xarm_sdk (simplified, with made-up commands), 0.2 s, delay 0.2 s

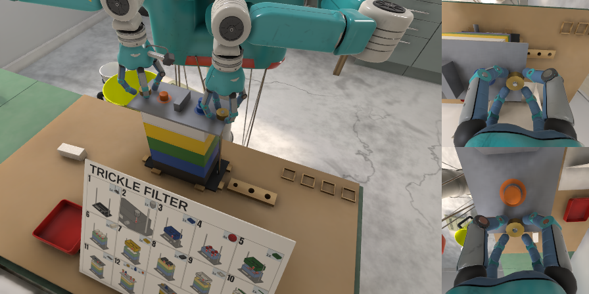R 322 -193 286, 0 1 -100, 36 -93 -1, 37, tips 0 -25 123, 25 0 123, 0 25 123, -25 0 123. L 398 7 286, 1 -1 -100, -45 90 -1, 36, tips 0 25 123, 25 0 123, 0 -25 123, -25 0 123. Base. Camera 860 -15 702, -65 3 -76, -1 100 5
right.set_servo_cartesian([321.9, -192.7, 285.6, -179.6, -0.2, 20.9])
right.set_gripper_position(248)
right.move_thumb(0.0, -24.9, 122.9)
right.move_index(25.2, 0.0, 123.2)
right.move_middle(0.0, 25.2, 123.2)
right.move_ring(-25.2, 0.0, 123.2)
left.set_servo_cartesian([398.4, 6.8, 285.5, -179.4, 0.4, -153.5])
left.set_gripper_position(245)
left.move_thumb(0.0, 25.0, 123.0)
left.move_index(24.6, 0.0, 123.0)
left.move_middle(0.0, -24.7, 123.1)
left.move_ring(-24.7, 0.0, 123.1)
base.move(0.0, 0.0, 0.0)

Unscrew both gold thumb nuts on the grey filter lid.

right.set_servo_cartesian([321.9, -191.0, 285.8, -180.1, -0.6, 24.7])
right.set_gripper_position(89)
right.move_thumb(0.0, -18.2, 122.9)
right.move_index(17.4, 0.0, 123.3)
right.move_middle(0.0, 17.4, 123.3)
right.move_ring(-17.4, 0.0, 123.3)
left.set_servo_cartesian([399.0, 7.3, 285.7, -179.5, 0.3, -149.7])
left.set_gripper_position(83)
left.move_thumb(0.0, 16.7, 123.0)
left.move_index(16.8, 0.0, 123.2)
left.move_middle(0.0, -16.9, 123.2)
left.move_ring(-16.9, 0.0, 123.2)
base.move(-0.1, 0.0, 0.0)
